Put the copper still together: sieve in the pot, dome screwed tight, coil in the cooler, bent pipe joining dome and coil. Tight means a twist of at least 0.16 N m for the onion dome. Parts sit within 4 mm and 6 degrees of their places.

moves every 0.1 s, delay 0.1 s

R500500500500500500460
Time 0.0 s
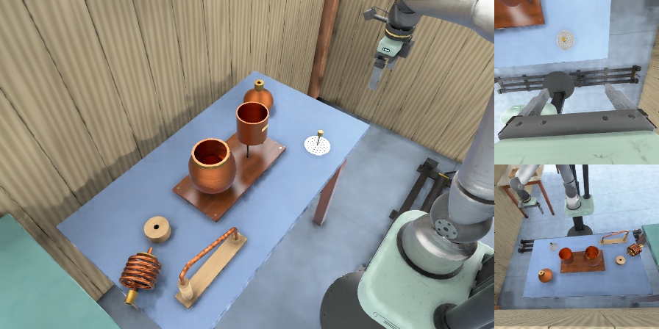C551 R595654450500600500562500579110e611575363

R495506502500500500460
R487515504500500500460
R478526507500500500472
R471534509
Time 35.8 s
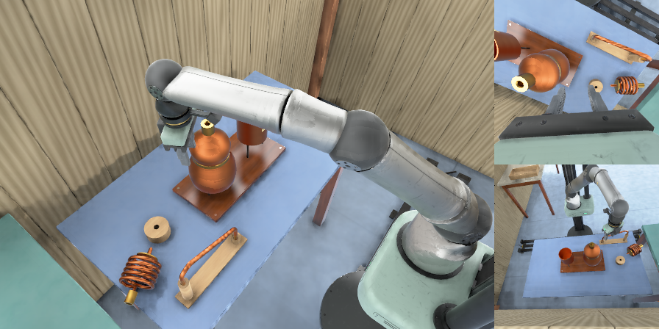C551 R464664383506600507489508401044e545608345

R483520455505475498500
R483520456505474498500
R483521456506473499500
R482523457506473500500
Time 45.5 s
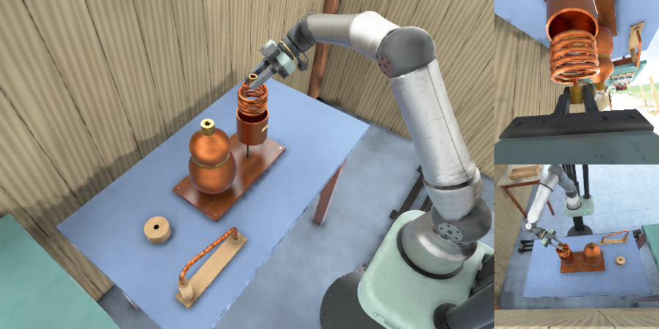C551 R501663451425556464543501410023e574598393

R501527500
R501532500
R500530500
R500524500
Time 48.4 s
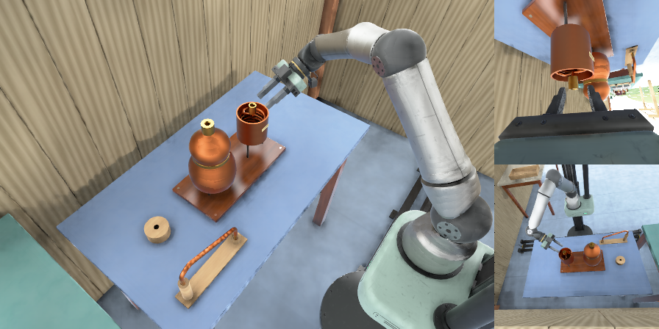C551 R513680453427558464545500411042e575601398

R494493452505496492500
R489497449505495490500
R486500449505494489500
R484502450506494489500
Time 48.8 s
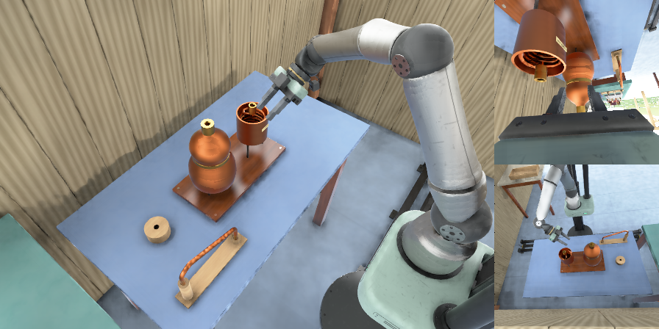C551 R511676433437569464550500414042e578590382

R484503450507494489500e500488465
R484503451508494489500
R483504451508493489500
R483505452509493489500
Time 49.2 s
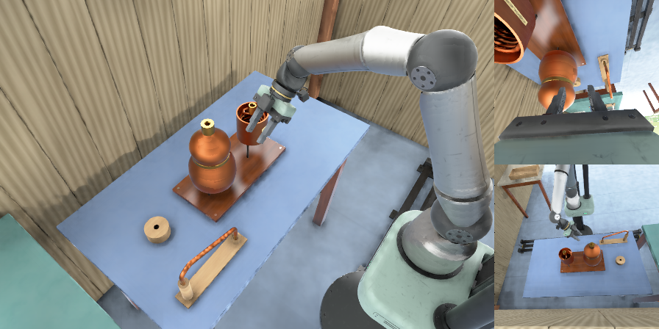C551 R504677411453582467558500419042e578585367

R482506452509493488500
R482506452509494489500
R482507453509494490500
R482507453509494490500
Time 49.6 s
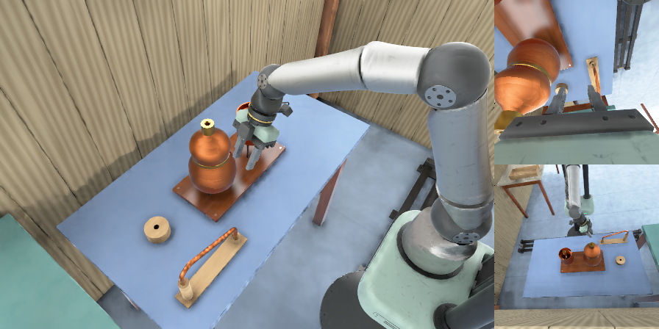C551 R496680390471592475566500425042e576583356

R481508454509494490500
R481509454509494491500
R481510454509494492500
R481513454508495493500e479515470
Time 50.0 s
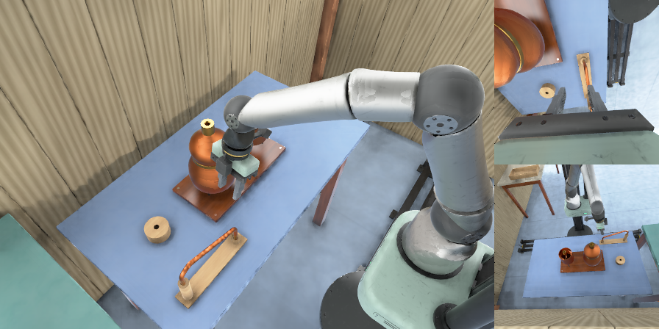C551 R488683369487598486573500431042e570586345

R481516456507496494500
R483520461506496495500
R486523468505496496500
R492522481503498497500
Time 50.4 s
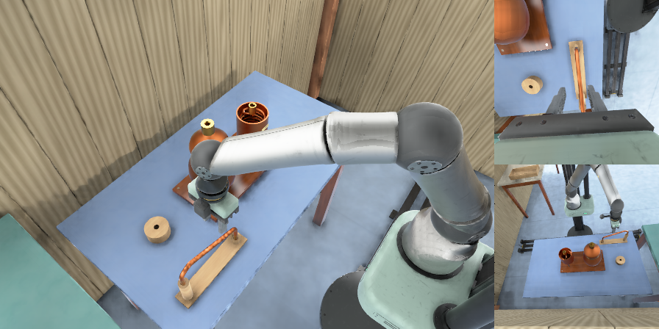C551 R480690350498600497577500437042e561594333

R497517493
R499509499
hold
hold
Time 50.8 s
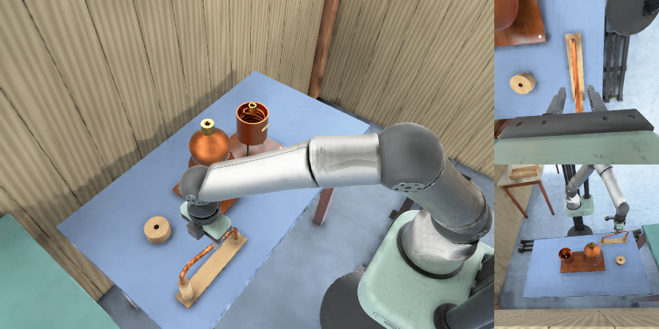C551 R477698345501600500578499438042e556598329

hold
hold
R501508500
R501517500
R500524500501499500500
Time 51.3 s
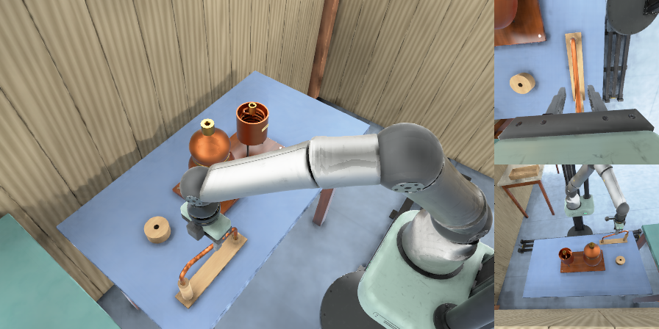C551 R477699345500600500578500438042e556598329

R500525500
R500521500
R500514500
R500507500
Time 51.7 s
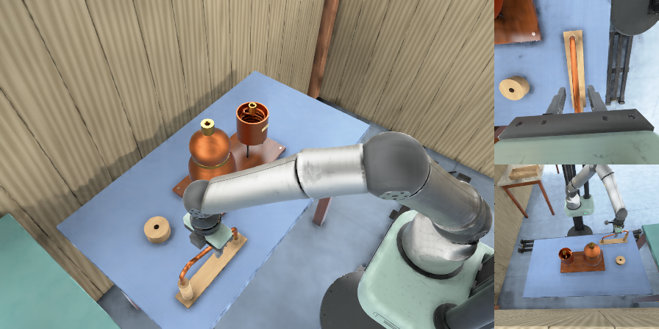C551 R477709345500600501579500439042e552602328

hold
hold
R500500501500500500460
R500500501500500500460
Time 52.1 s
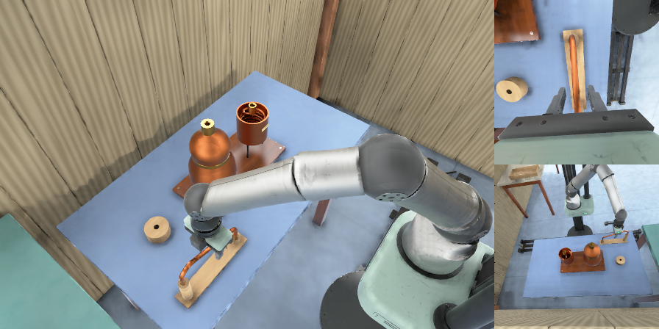C551 R477711345500600501579500439042e551603328

R500500500500500500475
hold
hold
hold
R500489500
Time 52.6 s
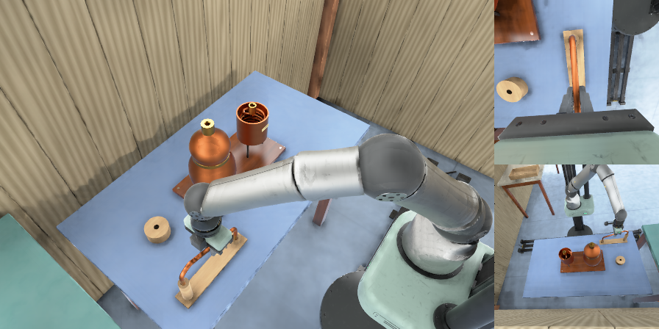C551 R477711345500600501579500439011e551603328

R501477501
R501466506
R501461513
R503460524
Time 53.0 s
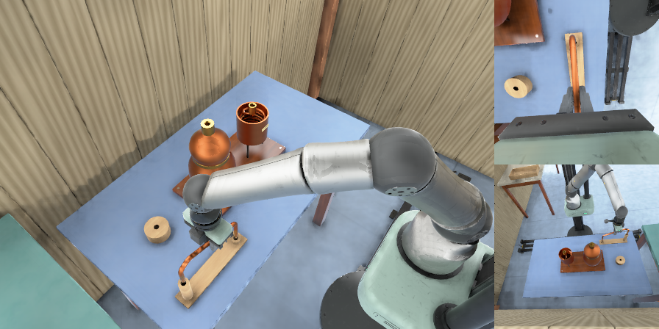C551 R478702346500600501579500439011e555599329

R505462533
R506465538
R505468540
R505470542
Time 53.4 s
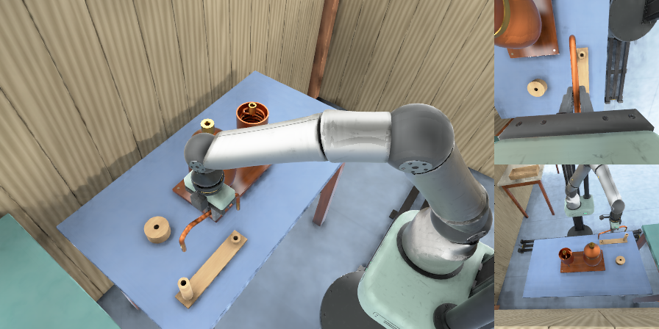C551 R479687357500600500579500439011e560593336

R506471543
R507472544
R506474544
R506475545
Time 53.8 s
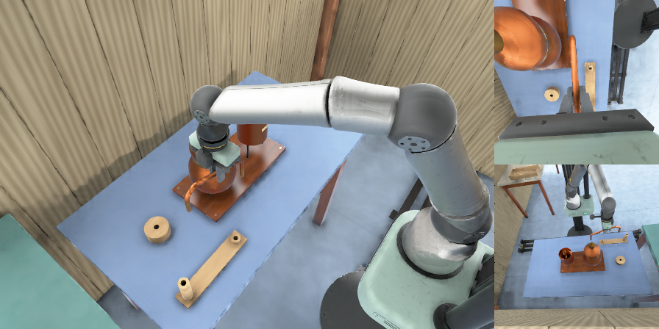C551 R482672379500600500579500439011e563591344

R506475546
R506476547
R507477546
R507479546
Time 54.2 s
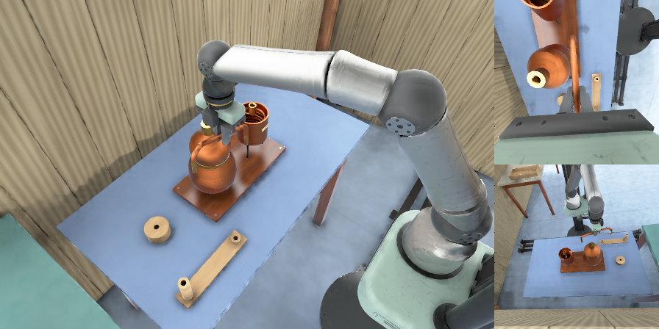C551 R485661399500600501579500439011e562592352

R506481548
R506484549
R507488547
R506497541
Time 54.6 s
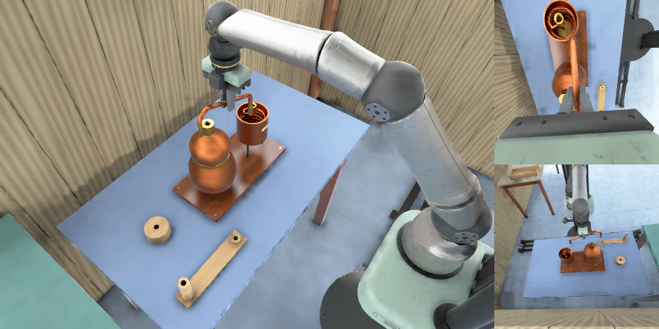C551 R488653420501600500579500439011e559596364

R504506532
R502512518
R501513506
R500508501
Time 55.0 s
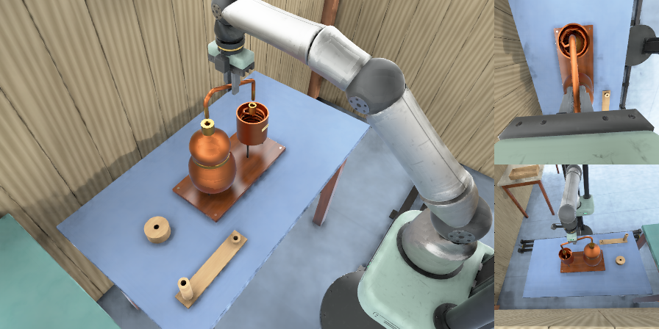C551 R490654434500600500579500439011e556601373

R500502500
hold
hold
hold
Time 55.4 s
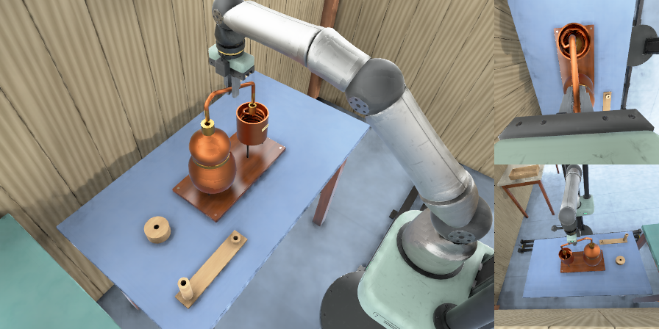C551 R490656434500600501579500439011e556601372

R500505500
R500509499
R500511499
R500511500
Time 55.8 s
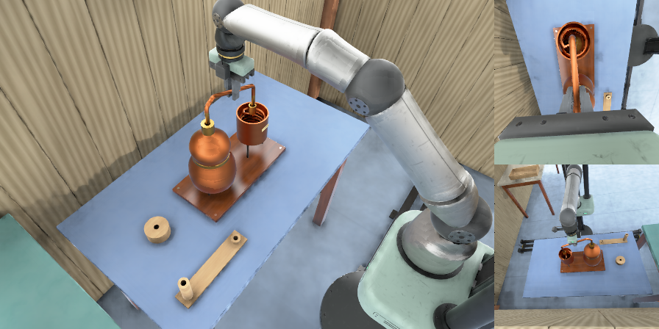C551 R490659434500600501579500439011e556601372

R500511500
R500510500
R500506500
hold
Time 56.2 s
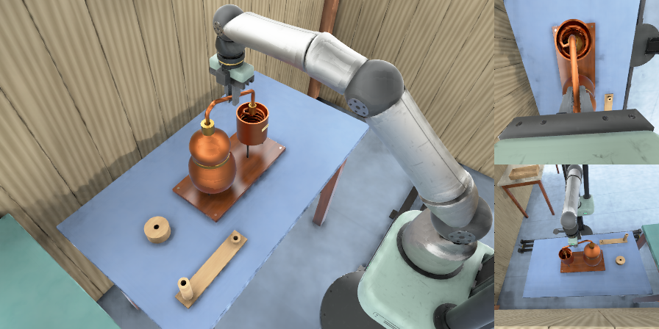C551 R490663434500600501579500439011e556601372

hold
R500500500
hold
hold
hold
R500500500500500500529
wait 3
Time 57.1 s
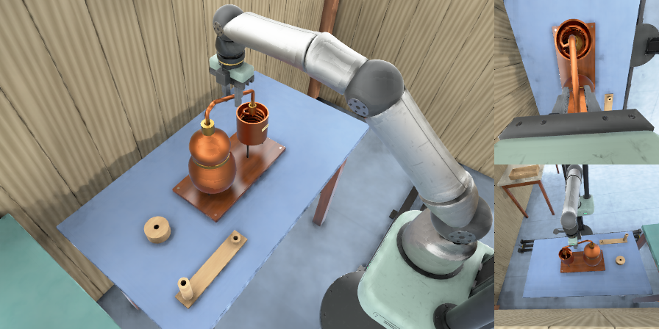C551 R490663434500600501579500439041e556601372

hold
hold
R500491500
R500481500
R502470499
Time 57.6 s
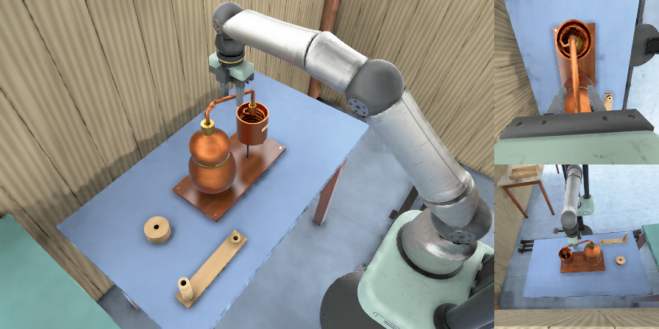C551 R490661434500600501579500439040e556601372

R504463498
R512465492
R520473486500501500500
R526480482
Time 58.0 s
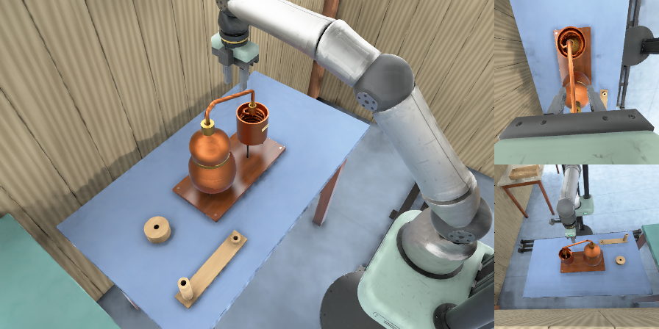C551 R494646432500600501579500439040e559598371

R526486482
R520491486
R513495491
R506498496
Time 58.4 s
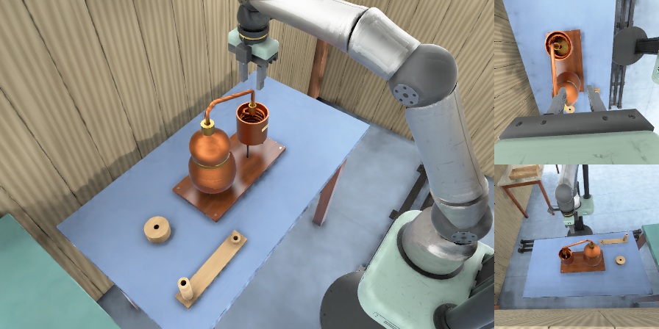C551 R504640425500600501579501438040e570588364

hold
hold
hold
hold
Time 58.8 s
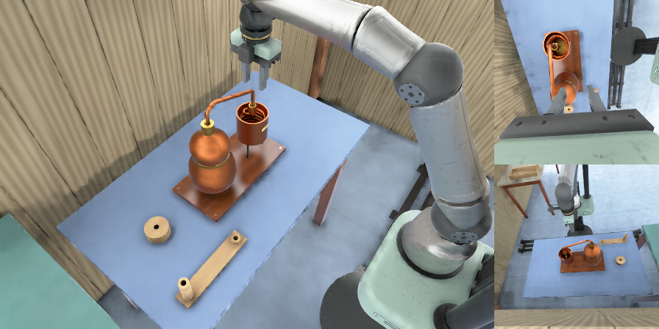C551 R505640424500600501579500438040e571587363

hold
hold
hold
hold
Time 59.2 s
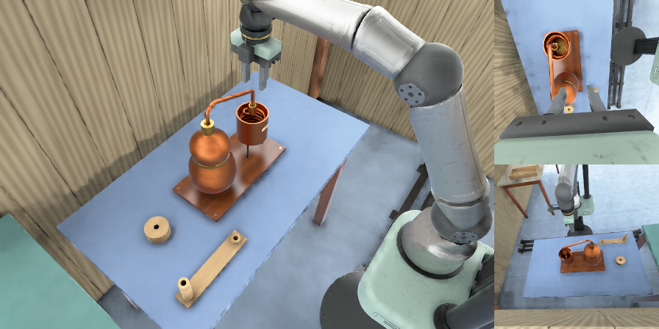C551 R505640424500600501579500438040e571587363

hold
hold
hold
hold
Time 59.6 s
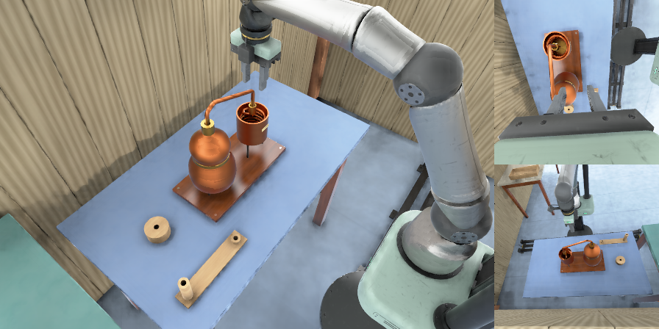C551 R505640424500600501579500438040e571587363

done
